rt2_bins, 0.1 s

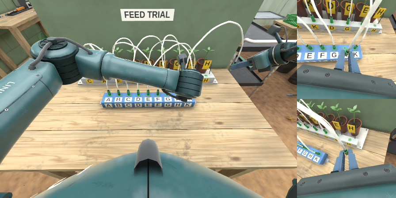R 570 -380 183, 60 39 -70, 54 -84 0, 11. L 479 -131 135, 69 -16 -71, -22 -97 1, 11. Base. Head 0 48. Camera 108 0 481, 67 0 -74, 0 -100 0

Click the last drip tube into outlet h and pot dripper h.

0 142 133 119 128 129 125 254 135 127 122 130 127 131 255 128 128 128 128 128
